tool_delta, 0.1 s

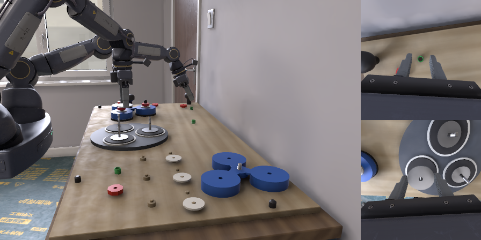R -203 231 1064, 0 100 0, 32 0 -95, 56. L 54 281 1422, 44 90 -2, -4 0 -100, 37. Base. Camera 358, 0 27 96, 100 0 0

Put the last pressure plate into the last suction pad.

R486501511500500500490 L500500500 B500500500
